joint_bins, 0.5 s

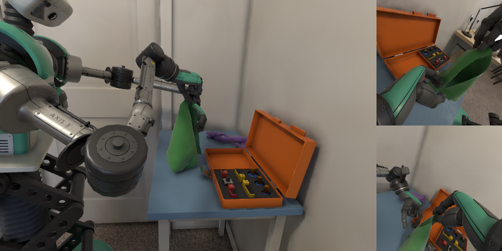R joints 60 40 -44 126 31 -81 61, 533 -62 1035, 32 27 -91, 94 4 35, 0, tips 15 38 126, 25 50 126, 7 51 127, -10 43 56, -22 41 51. L joints 86 18 -88 43 140 -77 -15, 553 7 901, -73 -41 -55, -59 78 20, 20, tips 15 -29 124, 24 -65 126, 6 -64 125, -10 -41 66, -21 -39 60. Torso joints 222. Base. Camera 242 -723 1175, 37 87 -31, 92 -38 3

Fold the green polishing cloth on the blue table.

128 128 128 128 128 128 128 0 128 128 128 128 128 128 128 128 128 128 128 128 128 128 128 125 125 129 125 130 124 127 54 128 128 128 128 128 128 128 128 128 128 128 128 128 128 128 128 128 128 128
